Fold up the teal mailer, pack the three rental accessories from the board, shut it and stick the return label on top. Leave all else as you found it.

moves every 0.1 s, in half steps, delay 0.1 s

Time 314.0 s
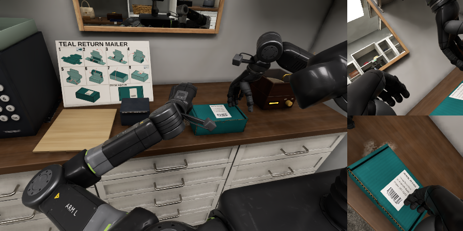C536 R569586390516593467465536586086t515496624i521597626m504597625r488598622l472596607e641556363 L519582385522570568479572433046t515484624i521423625m504422625r487422622l472420610e437600307

R553468488t500495499i500504500m500506500r500506500l500506497 L493488492t500506500i500494500m500494500r500494500l500494500
R553468488t500498500m500503500r500502500 L493488492t500501500i500499500m500499500r500499500
R554470489t500493498i500507498m500508499r500507499l499507496 L493488492t500506500i500494500m500494500r500494500l500495500
R553470488 L492488493t500510500i500490500m500490500r500490500l501496499
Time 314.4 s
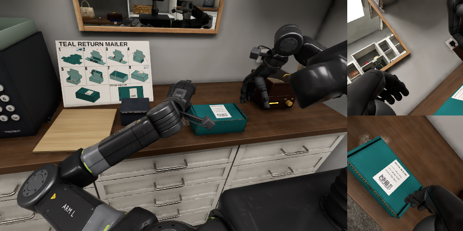C536 R581579388515593467465536586096t515490624i521603625m504604625r488604622l472602604e650555358 L518580384522570568479572433056t515488624i521418626m504418625r487417622l472413610e436598306

R539478492 L494492494t500510500i500490500l501495499
Rm500501500 L498496496l500495498
Rr500501500
hold
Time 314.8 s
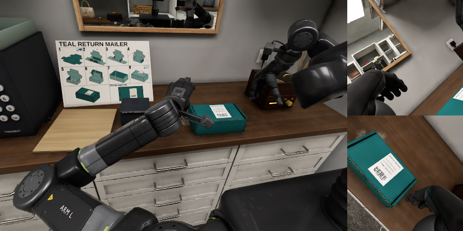C536 R586577387516593467465537586096t515487622i521605624m504608625r488607621l472603603e654555356 L517579383522570568479572433075t515498624i521408626m504408625r487408622l473409609e435597305

R499500497
hold
hold
L500496496
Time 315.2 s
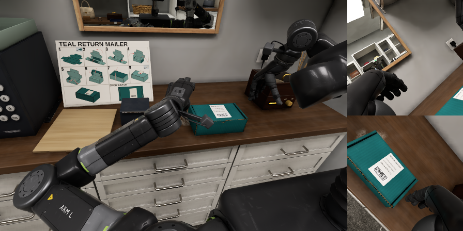C536 R585577387516593467465537586096t515487622i521605624m504608625r488608621l472604603e654555356 L517579383522570568479572433075t515498624i521408626m504408625r487408622l473408608e435597306

L501496494
L501496494
hold
Rl500502499
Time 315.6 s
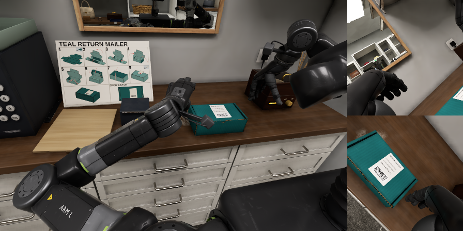C536 R585577387516593467465537586096t515487622i521605624m504608625r488608621l472604603e654555356 L517578383522570568479571433075t515498624i521408626m504408625r487408622l473408608e435597305

hold
hold
hold
hold
hold
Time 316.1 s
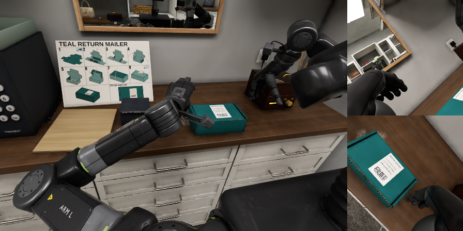C536 R585577387516593467465537586096t515487622i521605624m504608625r488608621l472606601e654555356 L517578383522570568479572433075t515498624i521408626m504408625r487408622l473408608e435597306

hold
hold
hold
hold
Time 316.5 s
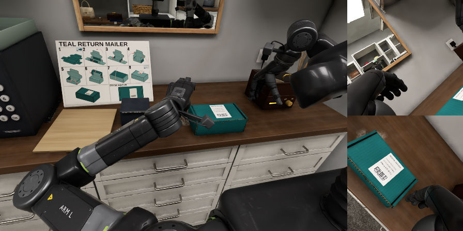C536 R585577387516593467465537586096t515487622i521605624m504608625r488608621l472606601e654555356 L517578383522570568479572433075t515498624i521408626m504408625r487408622l473408608e435597306

hold
hold
hold
hold
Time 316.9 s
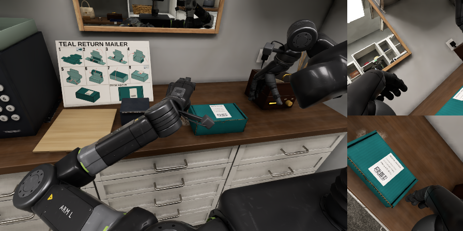C536 R585577387516593467465537586096t515487622i521605624m504608625r488608621l472606601e654555356 L517578383522570568479572433075t515498624i521408626m504408625r487408622l473408608e435597306

done
